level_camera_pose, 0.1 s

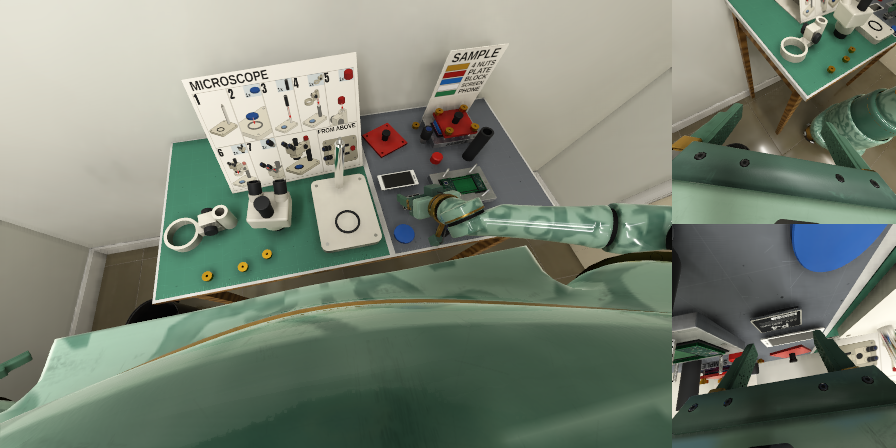R 226 572 342, -18 71 68, -97 0 -25, 78. L -609 471 -23, 41 67 62, 83 1 -56, 110. Base. Camera 619, 0 92 40, 100 0 0
R556643336482571568403500475078 L348618244541567562583501444110 B500500500

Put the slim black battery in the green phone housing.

R557647335483571569403500476078
